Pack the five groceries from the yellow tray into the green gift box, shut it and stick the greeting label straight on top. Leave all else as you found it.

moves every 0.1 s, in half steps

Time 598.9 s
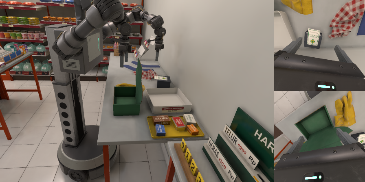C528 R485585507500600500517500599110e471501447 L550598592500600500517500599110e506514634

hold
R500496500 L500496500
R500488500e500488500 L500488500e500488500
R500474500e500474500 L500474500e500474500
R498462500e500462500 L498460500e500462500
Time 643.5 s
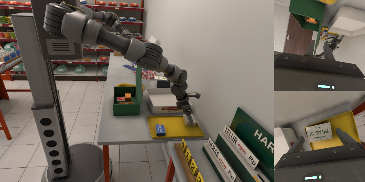C528 R590648454543590500499500400109e517548426 L505605550509549413600500510030e448528626

R514530500
hold
R502504498
hold
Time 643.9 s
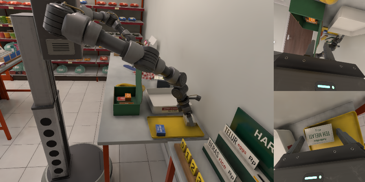C528 R591651454544590500499500400109e515553432 L505605550509549413600500510030e448528626

R500500498500502500472
hold
hold
hold
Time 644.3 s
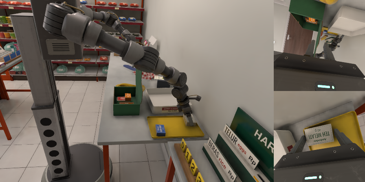C528 R591651454544590499498500400088e515553432 L505605550509549413600500510030e448528626

hold
hold
R498492500
R494478499
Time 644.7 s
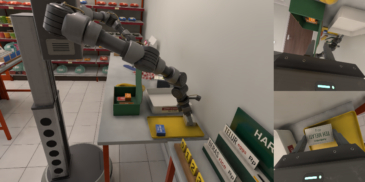C528 R591650454544590499498500400084e515552431 L505605550509549413600500510030e448528626

R490464500
R486456502
R487460502
R492478499
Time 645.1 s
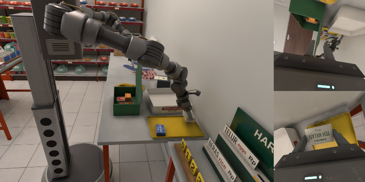C528 R589642454544590499498500400084e518545423 L505604550509549413600500510030e448528626

hold
hold
hold
R468496486497486504500e506476463
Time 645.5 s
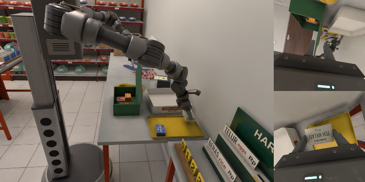C528 R588642454543590500499500400084e518544423 L505605550509549413600500510030e448528626

R432490472495472505500
R398484456494462509500
R381484451496458511500
R373484446496456511500
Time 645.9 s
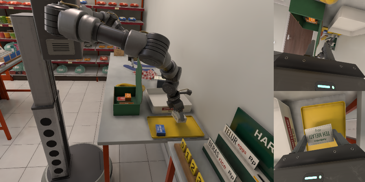C528 R568640446537593507525497403084e519535404 L505604550509549413600500510030e448528626

R373484448498456510500
R374482452499458508500e463478386
R372482454499458508500
R370480466499458508500
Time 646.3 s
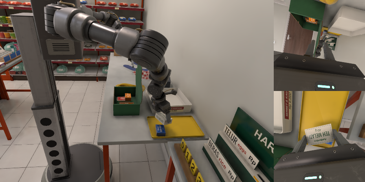C528 R544636436530594515552497414084e512530381 L505605550509549413600500510030e448528626

R366478477501456506500e450502414
R365476497501454504500e456504427
R366476513501454504500e470502452
R368472534503454505500e487498480
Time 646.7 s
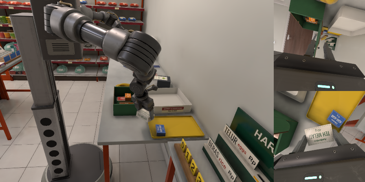C528 R517631436521595523575500434084e504530368 L505604550509549413600500510030e448528626

R370474547503454505500e502502500
R378472560506452503500
R386472572506452501500
R403474591508448499500
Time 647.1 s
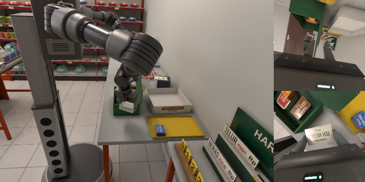C528 R493626449511594532593502462084e506531371 L505604550509549413600500510030e448528626

R427478607511446498500e549514596
R467486620511448498500e549510606
R503498624511454498500e541506606
R529522617509462497500e526524588
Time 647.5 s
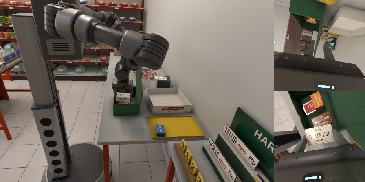C528 R488624472500592540600501496084e516534391 L505605550509549413600500510030e448528626

R535546601509468497500e514536573
R525568567507478497500
R516580535504488499500
R506574511
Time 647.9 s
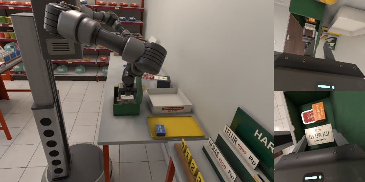C528 R493638485495590543599500510084e517543403 L505605550509549413600500510030e448528626

R502558500502500498514
R500532498
R500514498
hold
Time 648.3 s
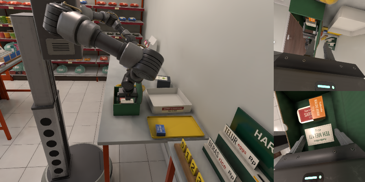C528 R493644485496590544599500510098e514549403 L505604550509549413600500510030e448528626

hold
R500500498
hold
hold
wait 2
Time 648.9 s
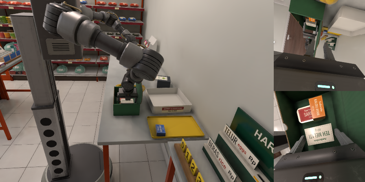C528 R493644485496590544600499510098e514549403 L505605550509549413600500510030e448528626

R500474500500500500496
R497450495
R486434475
R472436449
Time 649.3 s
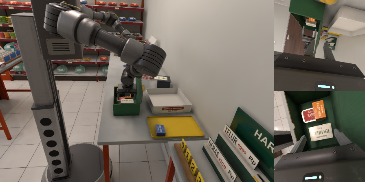C528 R491634482496590544600499510094e516544400 L505605550509549413600500510030e448528626

R461434420500502502500e492448426
R461438398497506504500
R485444384492522511500
R521454380487538516500
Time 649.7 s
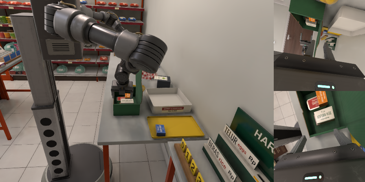C528 R486622462497591541600504500094e512534383 L505604550509549413600500510030e448528626

R558468386482554521500
R585480393478566525500e470430436
R606490404476574524500
R614496414476576522500
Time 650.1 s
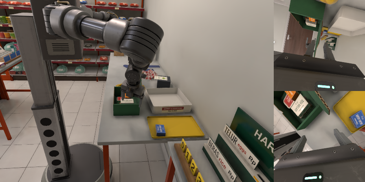C528 R503618441498596529588516455094e506521368 L505604550509549413600500510030e448528626

R619504423474580520500
R617512435475580518500
R616524453475582514500
R613534471476582510500
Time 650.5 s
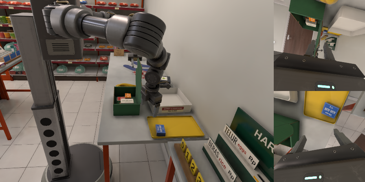C528 R526621429498599514549513414094e507518371 L505604550509549413600500510030e448528626

R602548487477578506500e545520581
R585560498479570503500
R560566502482556499500
R532562501488540498500
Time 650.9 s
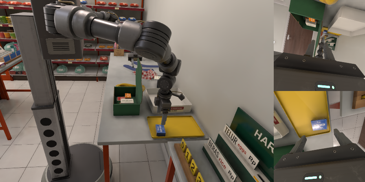C528 R541633429499600501506502400094e515524386 L505605550509549413600500510030e448528626

R512540500494522499500
hold
hold
hold
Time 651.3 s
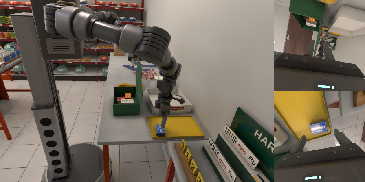C528 R542636428500600500500500400094e516528389 L505604550509549413600500510030e448528626

R502500502
hold
hold
R500522500
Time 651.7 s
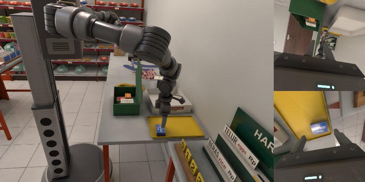C528 R542637429500600500500500400094e516528389 L505605550509549413600500510030e448528626

R498546500500498500500
R498562500
R500562500
R500556500
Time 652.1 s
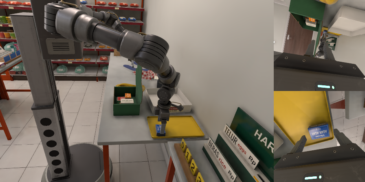C528 R542648429499600500501500400094e516535393 L505605550509549413600500510030e448528626

R500542500
R500522500
R500508500
hold
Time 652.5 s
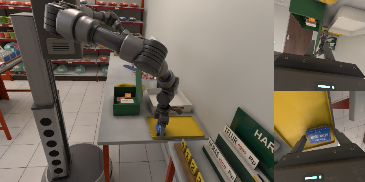C528 R542653429500600500501500400094e515539394 L505604550509549413600500510030e448528626

R498500500500500498472
hold
hold
hold
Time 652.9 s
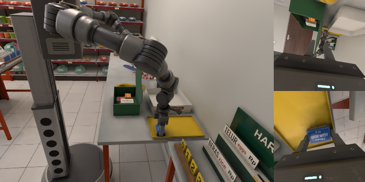C528 R542653429500600500501500400070e515539394 L505605550509549413600500510030e448528626

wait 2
R500496500
R500484500
R500468500
R500456500
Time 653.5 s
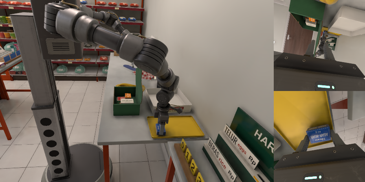C528 R542650429500600500501500400069e515537393 L505605550509549413600500510030e448528626

R500454500
R500470500
hold
hold
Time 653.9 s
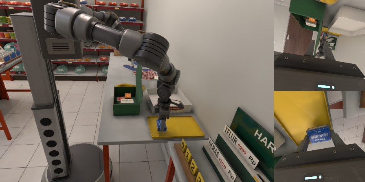C528 R542644429500600500501500400069e515533391 L505605550509549413600500510030e448528626

hold
hold
R466490496500498500500e498488486
R430478494
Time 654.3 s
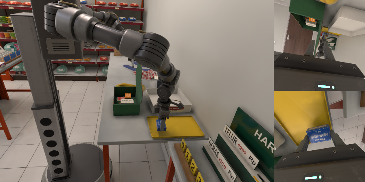C528 R540643428500600500501500400069e515533390 L505605550509549413600500510030e448528626

R400470489500496500500
R388466491500494502500
R383462508500492502500
R387460531e502486498
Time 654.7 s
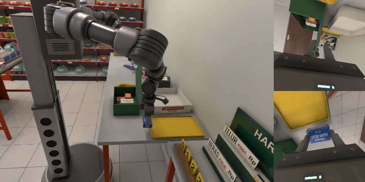C528 R519637428501600500505500400069e512529380 L505604550509549413600500510030e448528626

R393458555500496502500e519486534
R397456570
R404456577500498502500
R405458581500498500500
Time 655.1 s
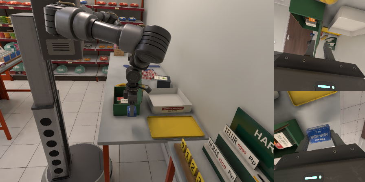C528 R498628440500600500507500400069e517527391 L505605550509549413600500510030e448528626

R410460586
R415464593e528490667
R426470603
R440480612500498502500
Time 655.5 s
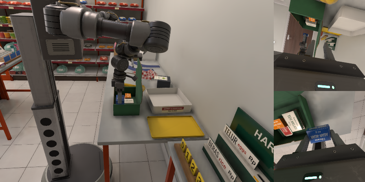C528 R481621458501600500508500400069e522526422 L505604550509549413600500510030e448528626

R457494620
R477508624
R497524623500500500500e474514605
R514536620e473520585
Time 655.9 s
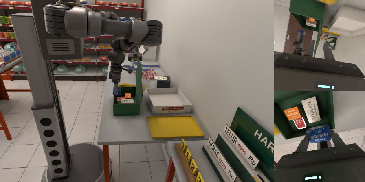C528 R476622483500600499509499400069e518527448 L505605550509549413600500510030e448528626

R521552613502498500500
R521568601
R516578572502498498500
R511582540
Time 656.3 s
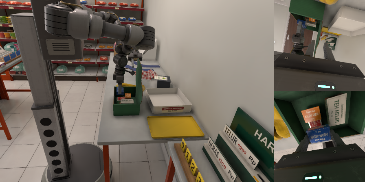C528 R479634503499600499510499400069e512536461 L505605550509549413600500510030e448528626

R507570515
R504554503500500498514
R502532498
R500514498
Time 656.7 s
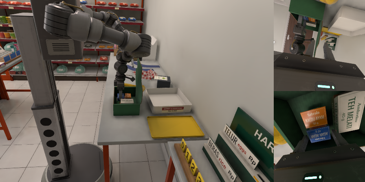C528 R480646505500600499510499400083e509545462 L505605550509549413600500510030e448528626

hold
hold
hold
hold
hold
